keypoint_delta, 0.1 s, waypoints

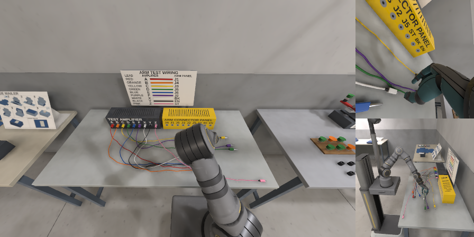R 230 682 460, 25 96 -9, 34 0 94, 15, tips 13 20 104, 13 59 105, 6 37 62. Base. Camera 759, 0 70 71, 100 0 0

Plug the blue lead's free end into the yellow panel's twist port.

R470509487529492498522492509t500500500i500500500m500500500 B500500500
